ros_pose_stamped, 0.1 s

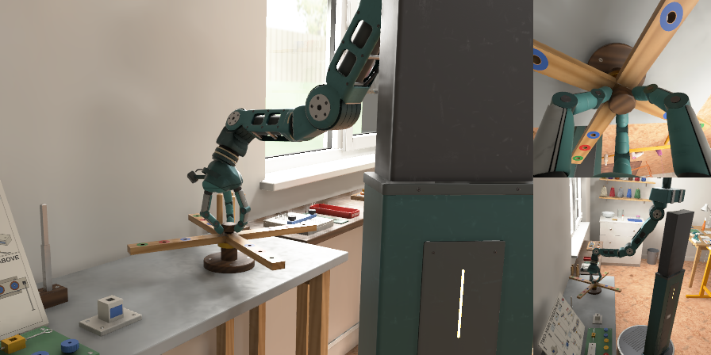R 378 321 98, 5 -14 -99, 40 -90 14, 31, tips 0 -24 151, 21 12 151, -20 12 152. Base. Camera -856 328 412, 98 -8 -16, -8 -100 1
pose: {position: {x: 0.3777, y: 0.3213, z: 0.0982}, orientation: {x: 0.976, y: 0.206, z: 0.010, w: 0.071}}
gripper: {position: 0.0308}
thumb: {thumb_x: 0.0000, thumb_y: -0.0237, thumb_z: 0.1514}
index: {index_x: 0.0206, index_y: 0.0119, index_z: 0.1514}
middle: {middle_x: -0.0205, middle_y: 0.0118, middle_z: 0.1519}
base: {forward: 0.0000, left: 0.0000, turn_left: 0.000}

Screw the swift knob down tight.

pose: {position: {x: 0.3780, y: 0.3214, z: 0.1001}, orientation: {x: 0.996, y: -0.049, z: -0.004, w: 0.074}}
gripper: {position: 0.0160}
thumb: {thumb_x: 0.0000, thumb_y: -0.0038, thumb_z: 0.1419}
index: {index_x: -0.0047, index_y: -0.0030, index_z: 0.1360}
middle: {middle_x: 0.0064, middle_y: -0.0041, middle_z: 0.1349}
